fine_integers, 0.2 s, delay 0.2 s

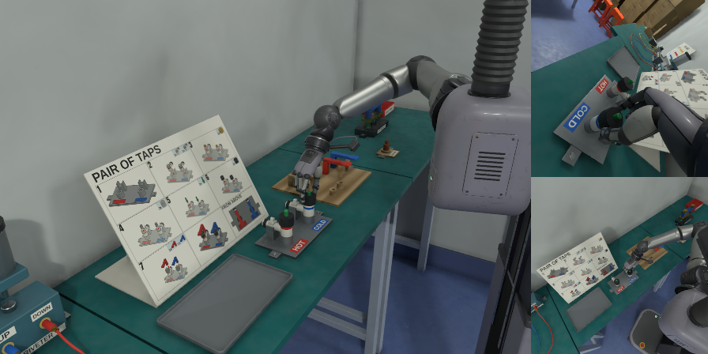R 392 -167 84, 1 1 -100, 41 91 1, 23, tips 14 14 105, 12 63 106, 6 37 58, -8 36 51. Base. Camera 228 861 639, 23 -87 -43, -97 -25 -3
39202,-16743,8446,6512,30656,190,2333,1434,1444,10473,1159,6326,10598,574,3747,5816,-831,3558,5132,0,0,0

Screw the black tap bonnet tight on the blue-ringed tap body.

39200,-16742,8456,6518,30653,184,1649,-687,2038,10385,3090,5740,10508,572,3747,5827,-829,3556,5141,-11,-14,-1
